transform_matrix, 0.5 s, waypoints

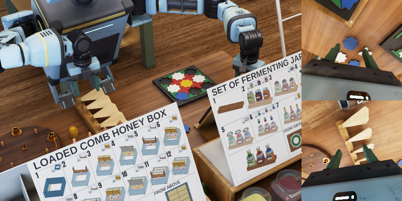R 354 -124 130, 0 -1 -100, 14 99 -1, 64. L 592 441 58, -1 1 -100, -93 -36 0, 69. Base. Camera 1684 -549 1132, -70 36 -62, 50 86 -6
right matrix: -0.991 0.136 -0.004 0.354 0.136 0.991 -0.006 -0.124 0.003 -0.006 -1.000 0.130; gripper: 0.064
left matrix: 0.364 -0.931 -0.009 0.592 -0.931 -0.364 0.014 0.441 -0.016 0.003 -1.000 0.058; gripper: 0.069
base: 0.000 0.000 0.000

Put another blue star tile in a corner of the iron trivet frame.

right matrix: -0.991 0.136 -0.004 0.354 0.136 0.991 -0.005 -0.124 0.003 -0.006 -1.000 0.130
left matrix: 0.371 -0.929 -0.003 0.597 -0.928 -0.371 0.017 0.443 -0.017 -0.003 -1.000 0.018
